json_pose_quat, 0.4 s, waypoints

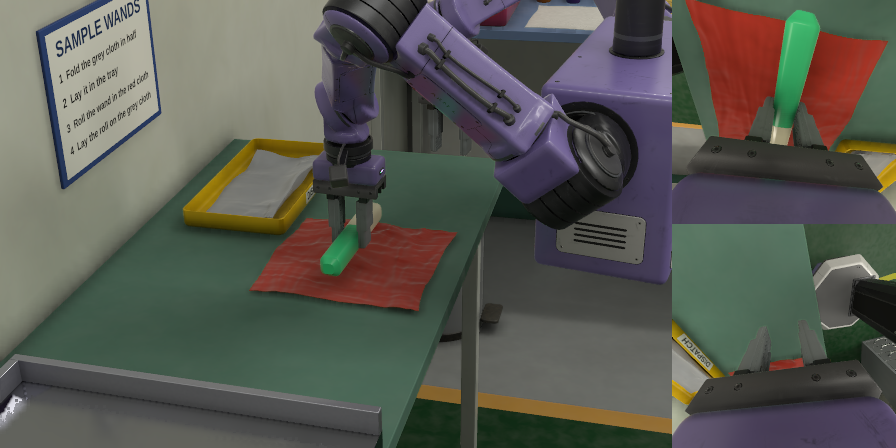R 371 -188 902, 0 -1 -100, -100 -1 0, 40. L 418 100 859, 0 0 -100, 99 10 0, 29. Base. Camera -203 1374 1559, 41 -80 -43, -90 -43 -4
{"right": {"position": [0.371, -0.188, 0.902], "rotation": [0.002, 0.711, -0.703, 0.003], "gripper": 0.040}, "left": {"position": [0.418, 0.100, 0.859], "rotation": [0.000, -0.671, -0.742, -0.003], "gripper": 0.029}, "base": [0.000, 0.000, 0.000]}

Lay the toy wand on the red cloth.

{"right": {"position": [0.371, -0.189, 0.902]}, "left": {"position": [0.406, 0.071, 0.825], "rotation": [-0.001, -0.671, -0.741, 0.000], "gripper": 0.025}}
